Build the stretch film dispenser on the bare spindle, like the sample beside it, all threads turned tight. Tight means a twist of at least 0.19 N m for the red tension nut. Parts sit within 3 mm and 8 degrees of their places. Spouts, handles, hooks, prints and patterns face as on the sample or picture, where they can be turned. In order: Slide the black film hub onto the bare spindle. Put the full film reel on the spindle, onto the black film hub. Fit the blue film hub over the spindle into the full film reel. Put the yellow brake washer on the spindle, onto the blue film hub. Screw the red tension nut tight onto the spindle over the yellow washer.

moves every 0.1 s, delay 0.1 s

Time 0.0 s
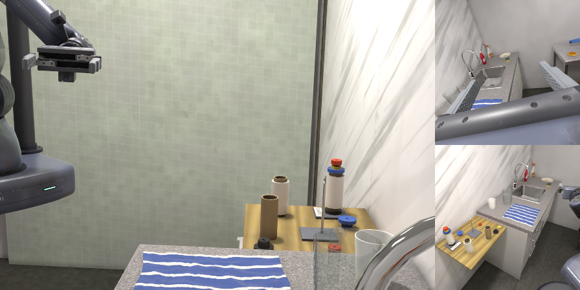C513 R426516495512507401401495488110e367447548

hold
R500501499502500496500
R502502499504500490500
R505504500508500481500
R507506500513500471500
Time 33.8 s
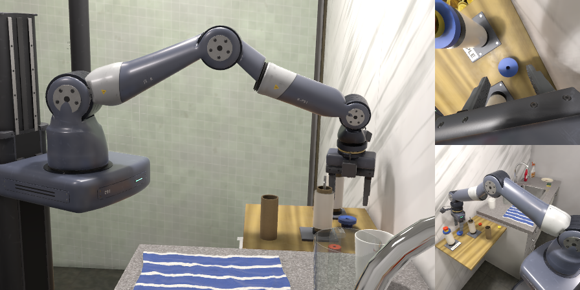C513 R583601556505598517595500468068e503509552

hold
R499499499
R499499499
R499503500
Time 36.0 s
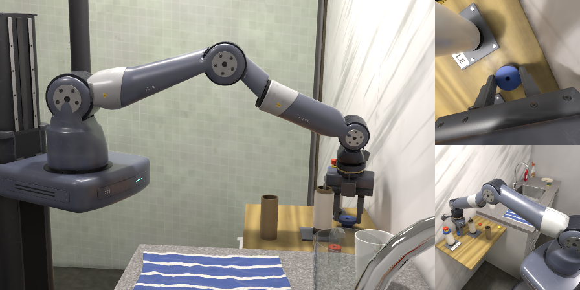C513 R584613558505599516595500470042e505517554

R496474497500501500500
R493463495500502500500
R487453494500504500500
R481452495500506500500
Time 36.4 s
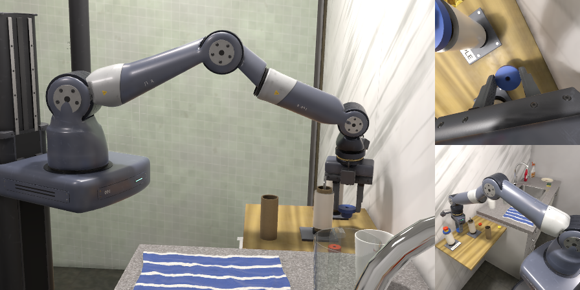C513 R582603557506599516595500468042e503509553

R476455496500508500500
R472461497500510500500
R472470497501510500500
R474476497501510501500
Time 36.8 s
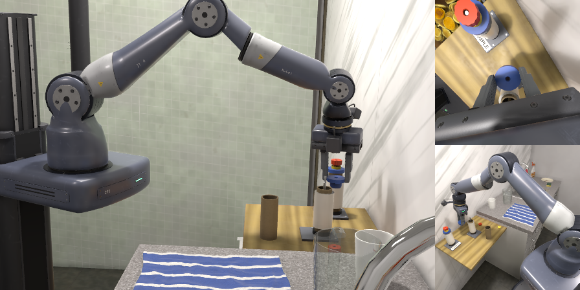C513 R573584555508599515590499457042e493488553

R471475495500512501500
R465470491500514500500
R461466484500516500500
R463467478500516500500
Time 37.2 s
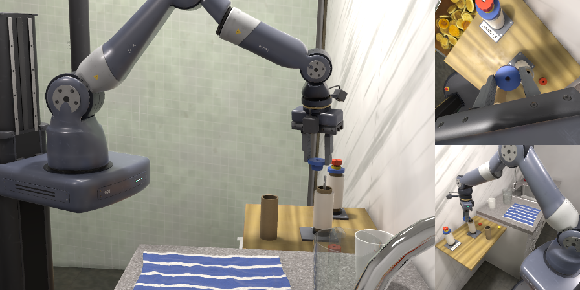C513 R560573553511598514581500441042e481473552

R470473478500514500500
R476478479500512501500
R483483479500512501500
R489487480500513500500
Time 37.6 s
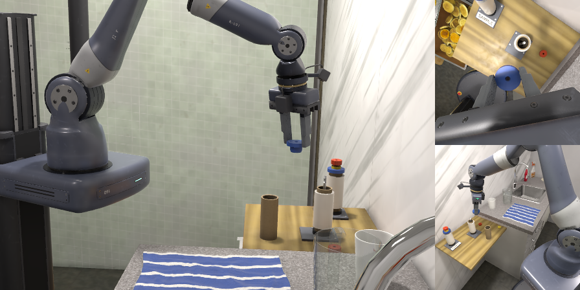C513 R547561543513598512566500425042e467462550

R504501490500512500500
R522517504500509500500
R532527514499505500500
R531526517
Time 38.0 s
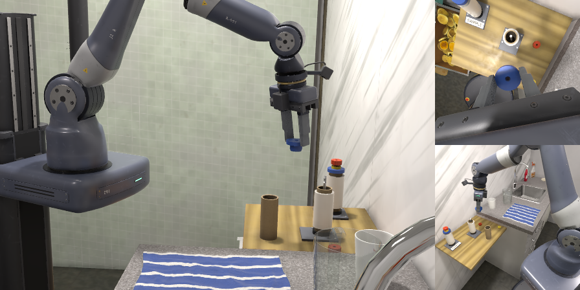C513 R549562540515598509553500415042e468463549

R523520514
R514512508
R506505504
hold
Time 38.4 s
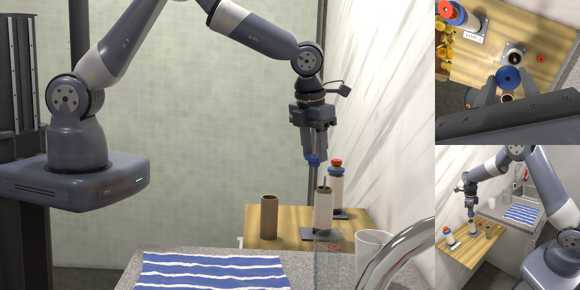C513 R559571545515599508551499414042e478471551

hold
hold
R501500498
R505501497
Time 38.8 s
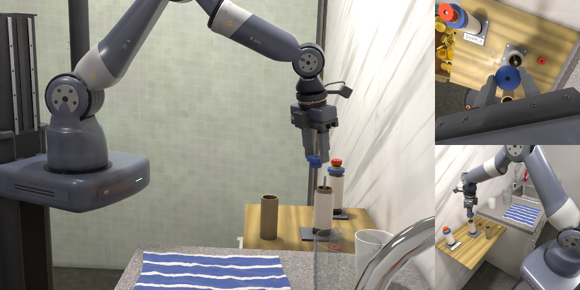C513 R560571546515599508551499414042e479472551

R510504495
R512505494
R508507495
R503506498
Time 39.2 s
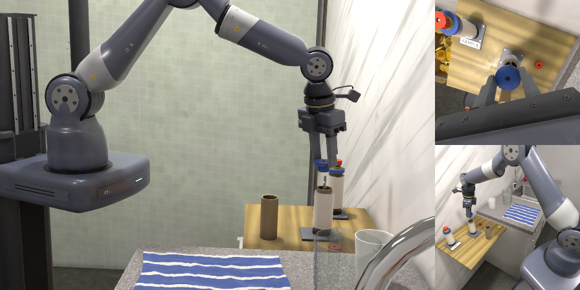C513 R565574544515599508551500414042e482475550

hold
hold
hold
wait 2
R499501500
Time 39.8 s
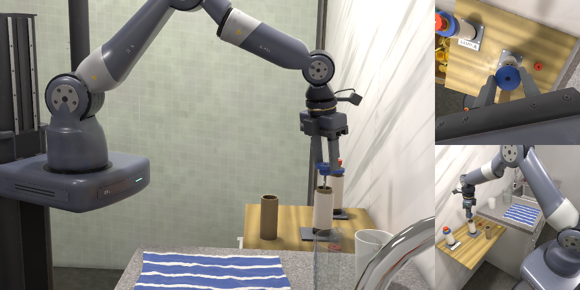C513 R565575543515599508551499414042e483477550

R499503500
R499504500
R498504499
R498506500
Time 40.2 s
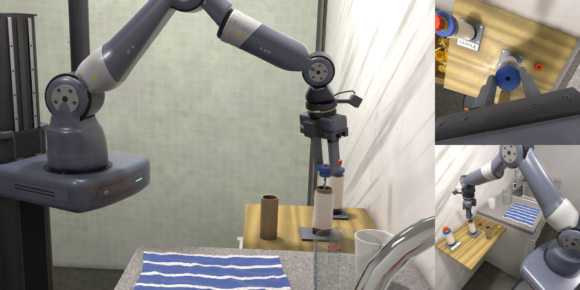C513 R565576543515599508551499414042e484477550

R499507500
R499505500
R499504500
R499504500
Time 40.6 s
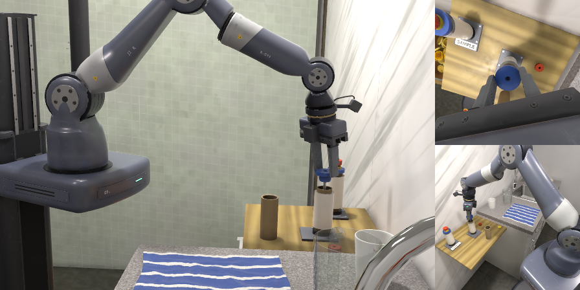C513 R565579543515599508551499414042e485478549

R499503500
hold
hold
R498503500
R498507500
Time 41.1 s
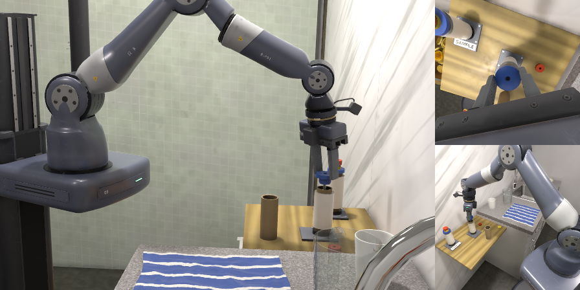C513 R565580543515599508551499414042e485479549

R499510500
R499510500
R499511501
R498512501
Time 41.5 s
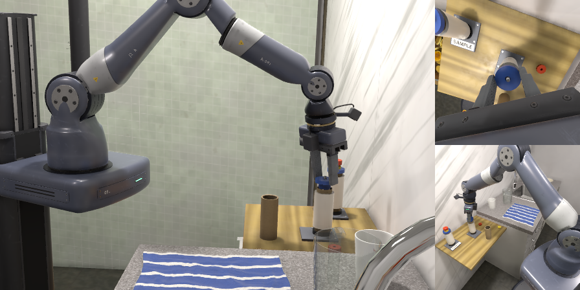C513 R565584543515599508551499414042e487480549

R498513501
R498515500
R498514500
R498517500
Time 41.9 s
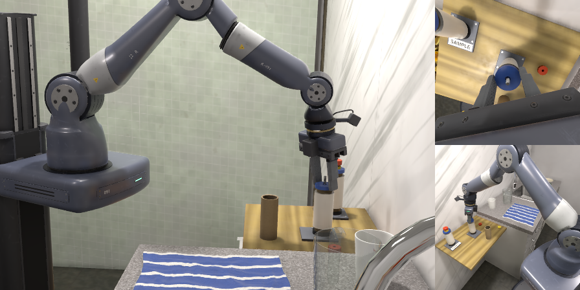C513 R565587543515598508551499414042e488482549

R498518501
R498517501
R498510501
R498504501
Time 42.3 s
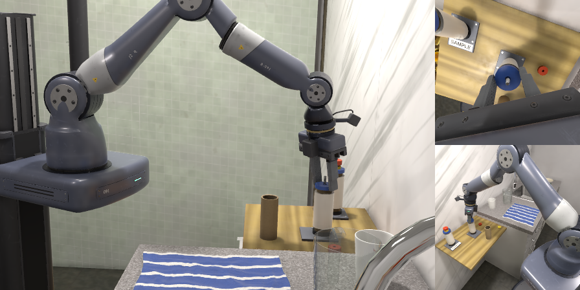C513 R565587543516598509551499414042e488482549

R498502501
hold
hold
R499499500500500500500
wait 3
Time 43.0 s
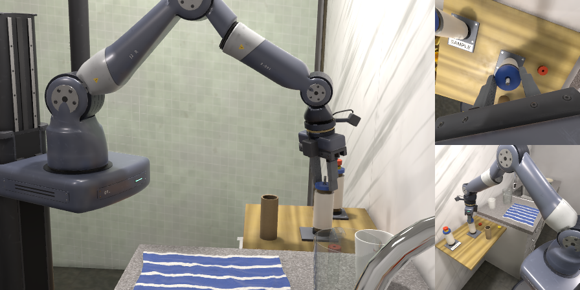C513 R565587543516598509551499414042e488482549

R499499500500500500520
hold
hold
hold
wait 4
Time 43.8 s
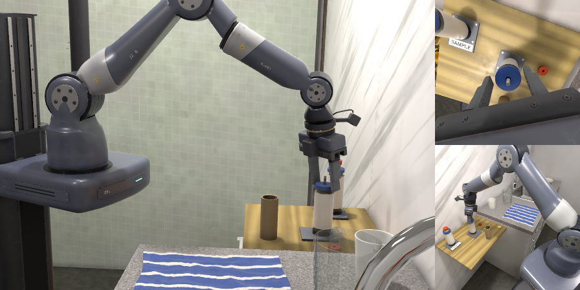C513 R565587543516598509551499414061e488482549

R498498499499498500500
R497496499497491499500
R495492498495482498500
R493486495492472496500
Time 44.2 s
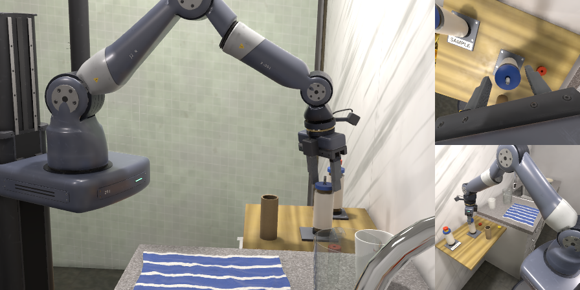C513 R565587543516599507556497417062e487481549

R492481493489465496500
R491481493487461496500
R490484493486460497500
R490486492486461498500
